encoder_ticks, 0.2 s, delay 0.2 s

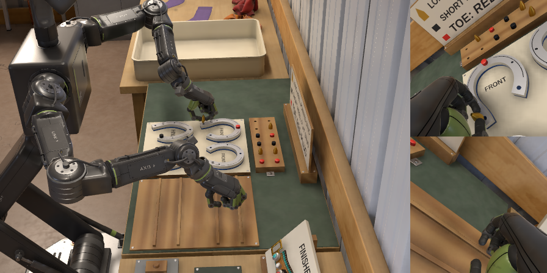R joints 60 71 -65 99 61 -55 32, 528 -392 48, 1 -1 -100, 100 0 1, 13, tips 18 27 106, 18 67 108, 6 44 74, -10 40 66, -21 39 59. L joints 94 35 -112 117 45 -74 102, 475 111 25, -1 -1 -100, -99 -13 1, 2, tips 18 -34 106, 18 -58 109, 7 -45 63, -10 -43 56, -22 -42 51. Torso joints 383. Base. Camera 483 -1626 1076, 0 84 -54, 100 -2 -4
2735,2857,1308,3174,2739,1419,2417,13,18,27,106,18,67,108,6,44,74,-10,40,66,-21,39,59,3114,2447,776,3374,2565,1205,3204,2,18,-34,106,18,-58,109,7,-45,63,-10,-43,56,-22,-42,51,383,0,0,2048

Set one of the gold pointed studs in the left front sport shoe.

2735,2858,1308,3174,2738,1418,2418,13,18,27,106,18,66,108,6,43,74,-10,40,66,-21,39,60,3110,2441,777,3365,2566,1207,3202,0,19,-49,98,22,-41,97,7,-44,63,-11,-42,56,-21,-41,51,383,0,0,2048
